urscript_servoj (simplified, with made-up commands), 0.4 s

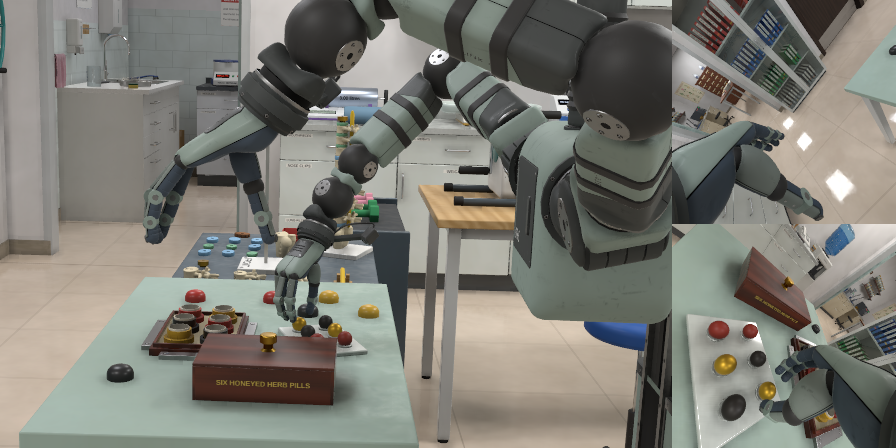R joints 144 54 0 114 4 -17 -92, 436 -295 42, -1 0 -100, 60 80 -1, 35, tips 13 15 104, 20 63 106, 5 63 106, -8 34 55. L joints 167 61 41 103 74 -15 -54, 468 377 309, 0 0 -100, -100 0 0, 81, tips 13 10 103, 18 -89 104, 3 -89 105, -11 -90 102. Torso joints 676. Base. Camera 330 1215 482, 3 -98 -19, -100 -4 3
right: servoj([2.5110, 0.9356, 0.0003, 1.9861, 0.0748, -0.2897, -1.6114])
right: rq_move(143)
right: set_thumb([0.013, 0.015, 0.104])
right: set_index([0.020, 0.063, 0.106])
right: set_middle([0.005, 0.063, 0.106])
right: set_ring([-0.008, 0.034, 0.055])
left: servoj([2.9097, 1.0684, 0.7199, 1.7900, 1.2860, -0.2576, -0.9499])
left: rq_move(0)
left: set_thumb([0.013, 0.010, 0.103])
left: set_index([0.018, -0.089, 0.104])
left: set_middle([0.003, -0.089, 0.105])
left: set_ring([-0.011, -0.090, 0.102])
set_torso([0.676])
set_base([0.000, 0.000, 0.0000])

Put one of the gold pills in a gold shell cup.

right: servoj([2.4402, 0.9412, 0.0173, 1.9709, 0.0435, -0.2600, -1.6319])
right: rq_move(188)
right: set_thumb([0.013, 0.021, 0.104])
right: set_index([0.020, 0.053, 0.105])
right: set_middle([0.005, 0.054, 0.105])
right: set_ring([-0.008, 0.034, 0.054])
set_base([0.000, 0.000, -0.0001])
